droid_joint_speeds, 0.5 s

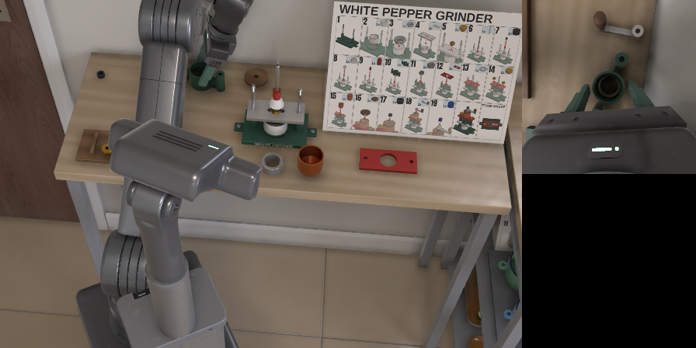R joints 32 60 52 22 75 69, 607 -324 46, 12 35 -93, 95 -33 0, 72. Torso joints 467. Base. Camera -630 86 1372, 54 -25 -80, -41 -91 1

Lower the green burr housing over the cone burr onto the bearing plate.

[0.00, 0.01, -0.01, 0.00, 0.01, 0.00, 0.71, 0.000, 0.000, 0.000, 0.000]
